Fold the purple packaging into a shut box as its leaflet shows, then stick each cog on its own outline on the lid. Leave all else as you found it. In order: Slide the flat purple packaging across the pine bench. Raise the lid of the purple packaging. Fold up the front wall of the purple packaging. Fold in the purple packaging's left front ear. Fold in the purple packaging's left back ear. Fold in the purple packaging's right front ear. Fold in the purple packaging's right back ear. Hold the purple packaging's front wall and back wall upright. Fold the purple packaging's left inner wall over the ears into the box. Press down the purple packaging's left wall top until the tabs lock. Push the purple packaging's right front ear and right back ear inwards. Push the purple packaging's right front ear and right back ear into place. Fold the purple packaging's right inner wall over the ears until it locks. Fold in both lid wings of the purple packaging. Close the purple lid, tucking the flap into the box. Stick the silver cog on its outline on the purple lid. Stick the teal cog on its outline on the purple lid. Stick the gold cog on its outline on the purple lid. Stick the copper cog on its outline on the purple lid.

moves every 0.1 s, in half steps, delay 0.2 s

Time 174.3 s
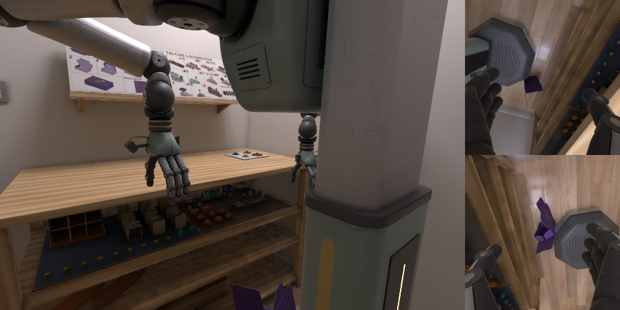C511 R584580485500600499550500413116t500432644i523566646m500566647r477566647e644467472 L457555395500600500424500564116t500567645i523434646m500434647r477434646e401457358

R500532498e500536500 L502534498e500536500
R502530498e500534500 L500532498e500534500
R502530498e498532502 L500530498e500532500
R500534498e498536502 L500536498e500536500
R500538498e498540502 L500538498e500540500
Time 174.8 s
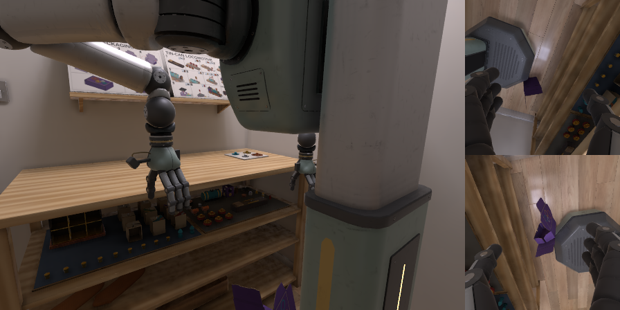C511 R583590485500600499550499413116t500432644i523566646m500566647r477566647e644477472 L457565395500600500424500564116t500567645i523434646m500434647r477434646e401466359

R500540498e498542502 L500542498e500542500
R498542498e498544502 L500542498e500544500
R500540498e498544502 L500540498e500542500
R502540498e498542500 L500540498e500542500
R500534498e500536500 L502536498e502536500
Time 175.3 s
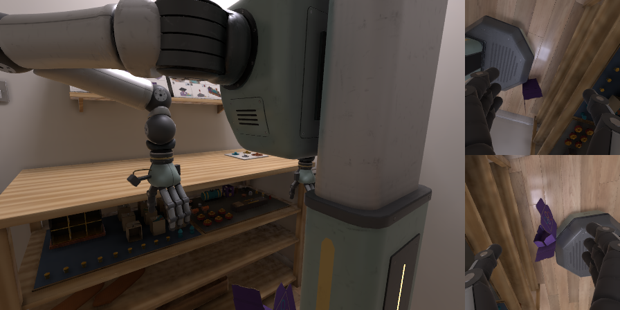C511 R583601485500600499550500413116t500432644i523566646m500566647r477566647e644488472 L457576395500600500424501564116t500567645i523434646m500434647r477434646e401477358

R500530498e500532500 L502530498e502530500
R500528500e498532502 L500530498e500532500
R502536498e498538502 L500536498e500538500
R500542498e498544502 L500542498e500544500
R500542498e498546500 L500544498e500544500
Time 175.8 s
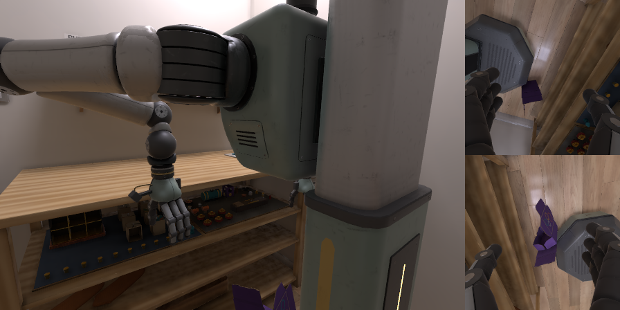C511 R583610485500600499550499413116t500432644i523566646m500566647r477566647e644498472 L457585395500600500424500564116t500567645i523434646m500434647r477434646e401487359

R500536500e500542500 L500538498e500538500
R500538498e498538502 L500538498e500540500
R500534498e498536502 L500536498e500538500
R500534498e498536502 L500536498e500536500
R500534498e500538500 L502534498e500536502
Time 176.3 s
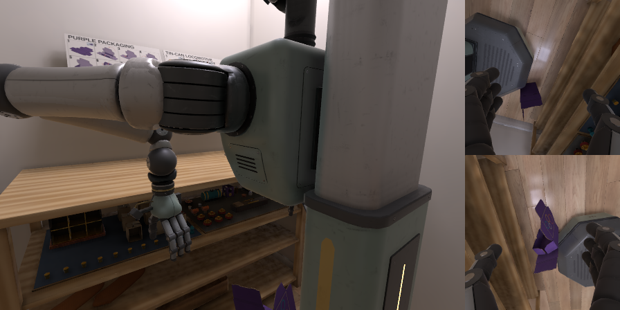C511 R583622485500600500549500413116t500432644i523566646m500566647r477566647e644509472 L457597395500600500424500564116t500567645i523434646m500434647r477434646e401498358

R500534498e500538500 L502534498e502536500
R502530500e500534500 L500530498e502532498
R500522500e502532498 L500524498e502528498
R500514498e502522500 L500514498e500520500
L500506500
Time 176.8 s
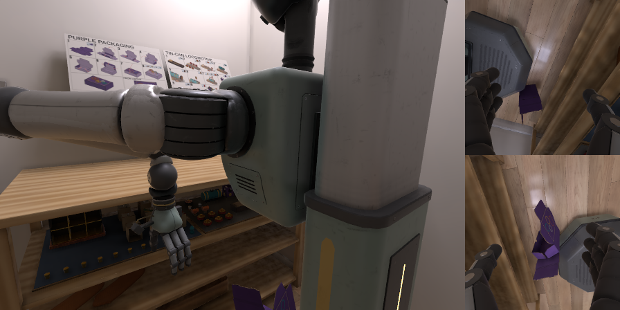C511 R583631485500600500550500413116t500432644i523566646m500566647r477566647e644519472 L457606395500600500424501564116t500567645i523434646m500434647r477434646e401508358

hold
hold
hold
hold
R484506488500482498500t500503501i500497500m500498500r500497500
R467514478500464498500t500507501i500493500m500495500r500494500
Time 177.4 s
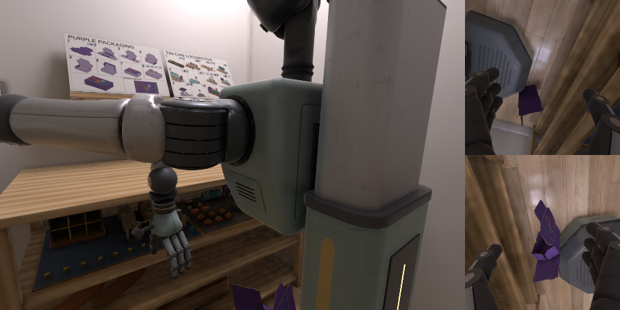C511 R583633485500600499550500413116t500432644i523566646m500566647r477566647e644522471 L457608395500600500424500564116t500567645i523434646m500434647r477434646e401510358

R458518474497454496500t500510501i500491500m500492500r500491500
R456518472497450496500t500510500i500490500m500490500r500490500
R455518470497448496500t500508500i500489500m500489500r500489500
R453518468495444497500t500506500i500489500m500489500r500489500
R449520469493442497500t500505500i500488500m500489500r500489500e425524539
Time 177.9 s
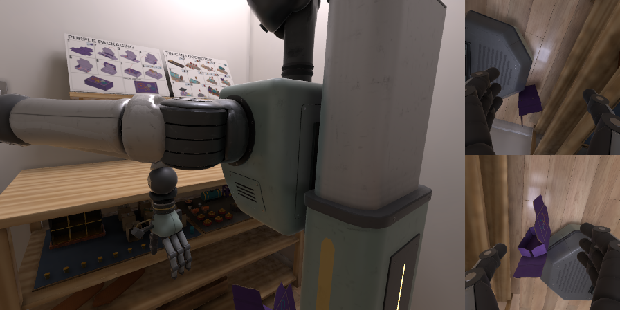C511 R575637480503600498575497433100t500441645i523557646m500558647r477557647e635526478 L457608395500600500424501564116t500567645i523434646m500434647r477434646e401510358

R449520469493442497500t500506500i500488500m500489500r500488500e420520538
R447520467493442497500t500508500i500488500m500489500r500488500
R449522467493444497500t500509500i500489500m500489500r500489500
R449524469493446497500t500510500i500495500m500495500r500495500
R449524469493446497500t500510500i500496500m500495500r500496500
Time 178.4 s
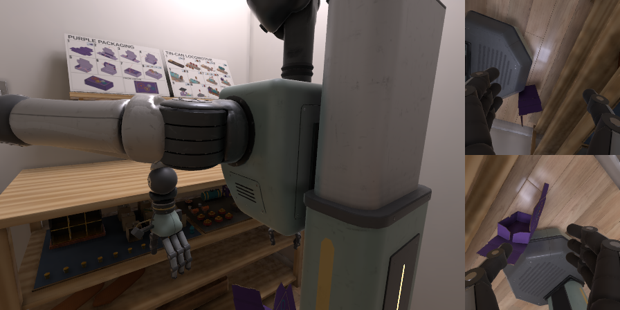C511 R561643472508600496598491482075t500449645i523540646m500541647r477539647e616532488 L457608395500600500424500564116t500567645i523434646m500434647r477434646e401510358

R451524471492450499500t500509500m500496500
R453524470492454499500t500509500
R456524472494460499500t500506499i500495499m500495499r500495499
R458526474494464499500t500501499i500499500m500499499r500499500
R458528478492466499500t500502500
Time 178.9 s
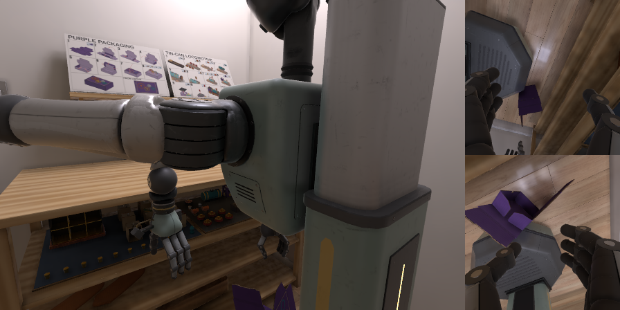C511 R547650464513599494594489532054t500462645i523533647m500533647r477533647e595539492 L457608395500600500424500564116t500567645i523434646m500434647r477434646e401510358

R456530478494466499500t500502500m500501500
R456532478494468501500
R458534478494470501500e438520487
R461534481494472501500
R459532484494472499500
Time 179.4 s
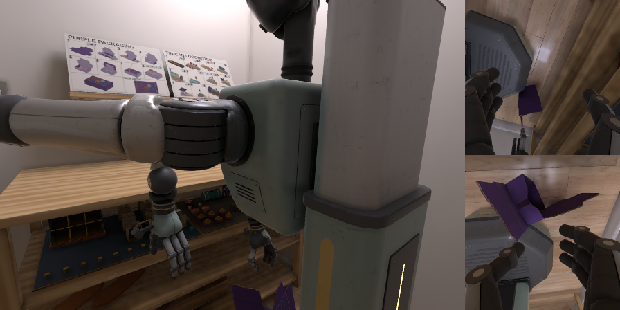C511 R535658457516598493578491561049t500465645i523531646m500532646r477531647e577546490 L457608395500600500424500564116t500567645i523434646m500434647r477434646e401510358

R461532481494474499500
R465530483494476501500
R467528484494478501500
R470524486496480501500
R482514490498488500500
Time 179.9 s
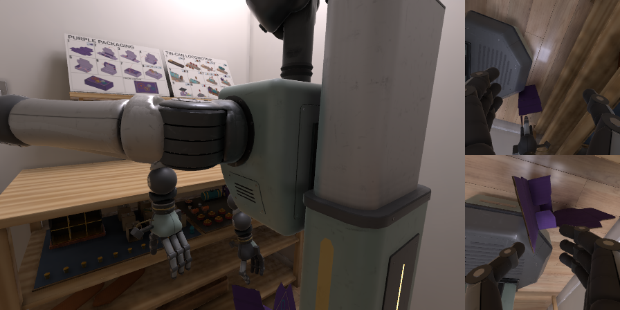C511 R524667452519598491560495580048t500466645i523531646m500532646r477531647e562552485 L457609395500600500424501564116t500567645i523434646m500434647r477434646e401510358

hold
hold
hold
hold
hold
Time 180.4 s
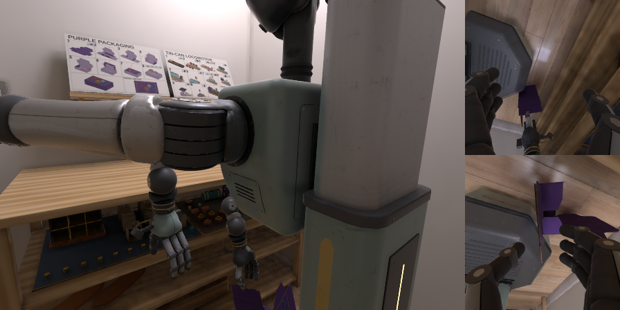C511 R520671450520598491552497585048t500466645i523531646m500532646r477531647e556554482 L457608395500600500424500564116t500567645i523434646m500434647r477434646e401510358

R503500504
hold
hold
hold
R504512497t500504500i500497500m500497500r500496500
R506528497t500507500i500493500m500493500r500493500
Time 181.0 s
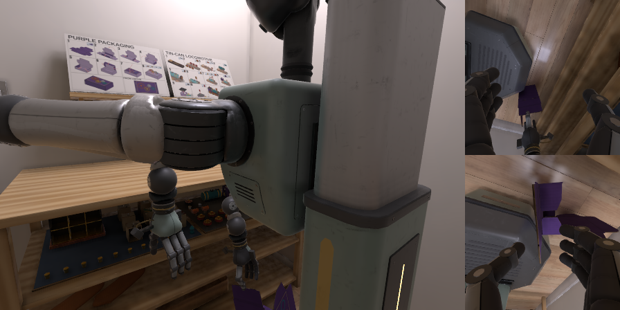C511 R520671451520598491552497585048t500466645i523531646m500532646r477531647e556554482 L457609395500600500424501564116t500567645i523434646m500434647r477434646e401510358

R510536497t500510500i500490500m500490500r500490500
R510538497t500505500i500495500m500494500r500495500
R509540495t500505500i500495500m500496500r500495500
R509540495t500501500i500499500m500501500r500499500
R511542494t500507498i500497499m500497499r500496499
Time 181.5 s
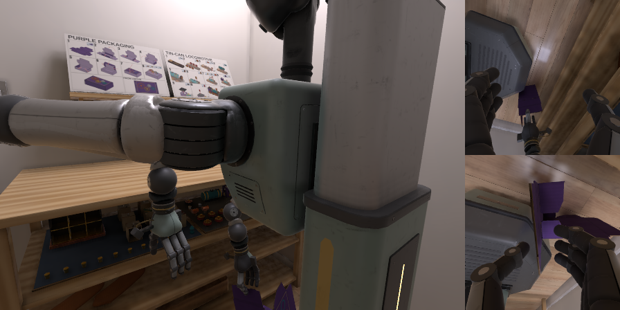C511 R522679450520597491552497585033t500474645i523524646m500524646r477523647e556558480 L457609395500600500424501564116t500567645i523434646m500434647r477434646e401510358

R510542497t500501500i500499500m500499500r500499500
R510542497t500501500m500500501
R510540497t500507498i500496499m500497499r500496499
R510536497t500501500i500499500m500499500r500499500
R508530497t500501500
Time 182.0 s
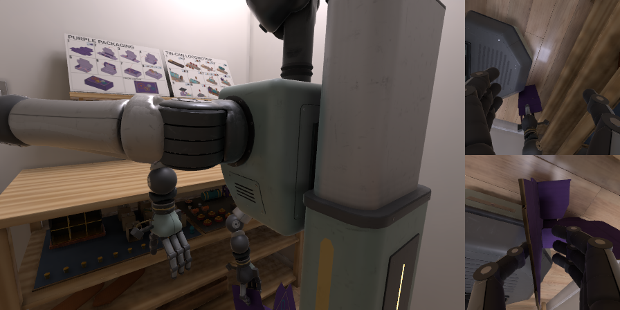C511 R524690449520597491552497585028t500477645i523521646m500522646r477521646e555565475 L457608395500600500424501564116t500567645i523434646m500434647r477434646e401510358

R504516497t500505499i500497500m500497500r500497500
R502504498t500498501i500501501m500501501r500501501
Rt500498501i500501500m500499500r500501500
hold
Rt500500501i500498500m500499500r500498500
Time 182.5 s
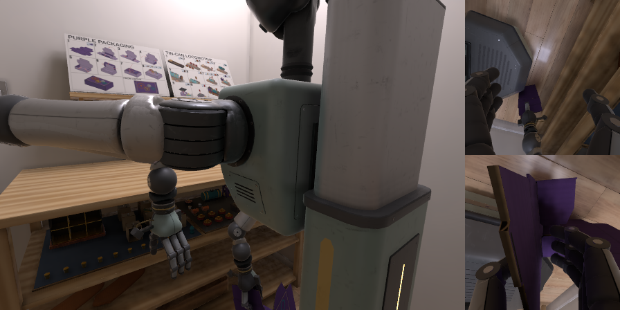C511 R525697448520598491552497585021t500481644i523519646m500520646r477518646e555569471 L457609395500600500424501564116t500567645i523434646m500434647r477434646e401510358

Rt500504500i500496500m500496500r500495500
Rt500505500m500496500
Rt500505500i500496500m500496500r500495500
Rt500505500i500496500m500496500r500495500
Rt500505500i500496500m500496500r500495500
Rt500505500i500496500m500496500r500495500
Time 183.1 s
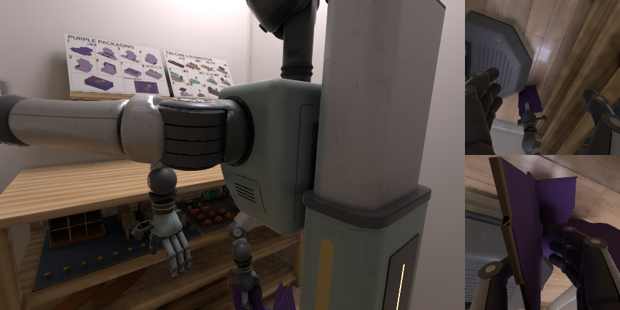C511 R526697448520598491552497585016t500483645i523516646m500517646r477515646e555569471 L457609395500600500424501564116t500567645i523434646m500434647r477434646e401510358

Rt500505500i500496500m500495500r500495500
Rt500505500i500496500r500495500
Rt500505500i500495500m500495500r500495500
Rt500500499i500495500m500495500r500499500
Rt500499499i500495500m500495500
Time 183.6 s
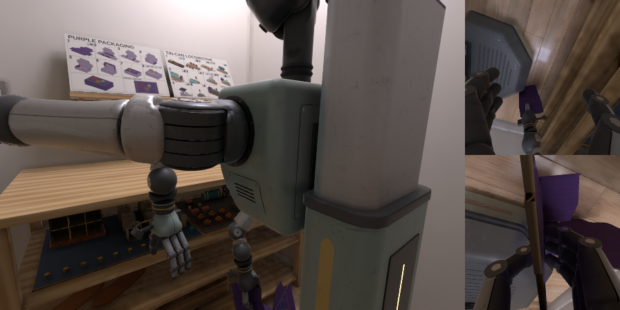C511 R526697448520598491552497585004t500489645i523510646m500510646r477508647e555569471 L457609395500600500424501564116t500567645i523434646m500434647r477434646e401510358

Rt500505498i500499499m500499499r500496498
Rt500515494i500496498m500497498r500492497
Rt500522489i500493496m500493496r500489495
Rt500522489i500491496m500491496r500488495
Rt500520489i500490495
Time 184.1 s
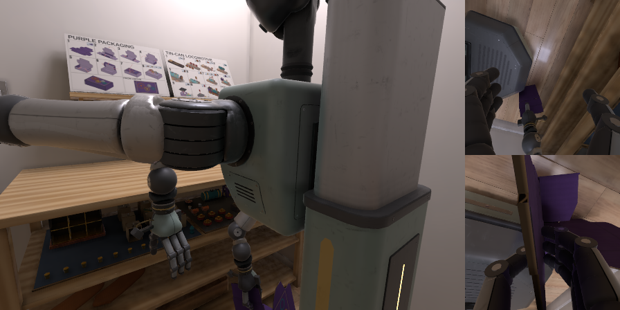C511 R526697448520598491552497585000t500490645i523507646m500507646r477506647e555569471 L457609395500600500424501564116t500567645i523434646m500434647r477434646e401510358

Rr500487494
Rt500519490
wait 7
R498484502
R497468505
R495460505
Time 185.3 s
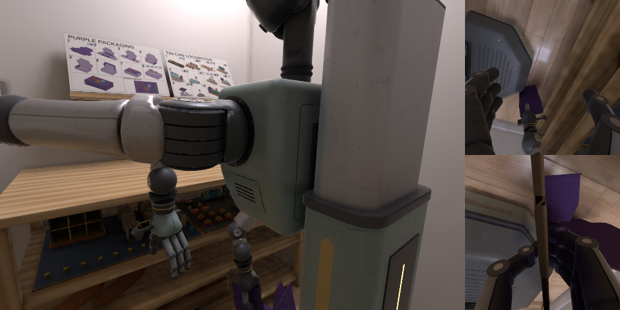C511 R526697448520598491552497585000t500492644i523508646m500507646r477506647e555569471 L457609395500600500424501564116t500567645i523434646m500434647r477434646e401510358

R495456505
R495454507
R495454507
R495454507
R495456507
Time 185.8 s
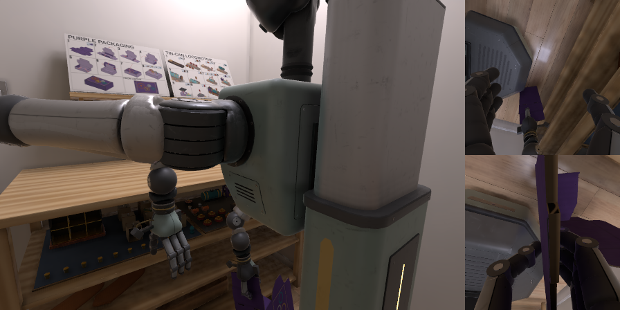C511 R524685450520598491552497585000t500492644i523507646m500507646r477506647e556562477 L457609395500600500424501564116t500567645i523434646m500434647r477434646e401510358

R495460505
R498466502
R498480502
R500492500
hold
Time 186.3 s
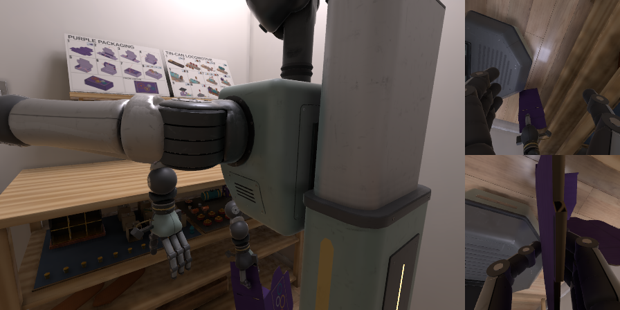C511 R523675451520598491552497585000t500492644i523507646m500507646r477506647e558556482 L457609395500600500424501564116t500567645i523434646m500434647r477434646e401510358

hold
R504478499500502502500
R508454499503504506500
R510440499505506507500
R512436496503506506500
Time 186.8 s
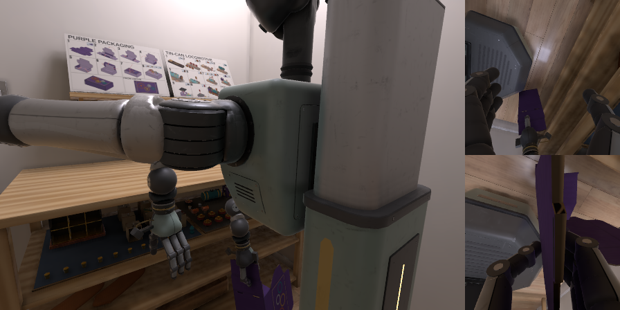C511 R523672451519598491553497585000t500492644i523507646m500507646r477506647e559554483 L457609395501600500424501564116t500567645i523434646m500434647r477434646e401510358

R512434498503506506500
R510432499503506506500
R510432499503506506500
R510432501503506506500
R510428503505506505500
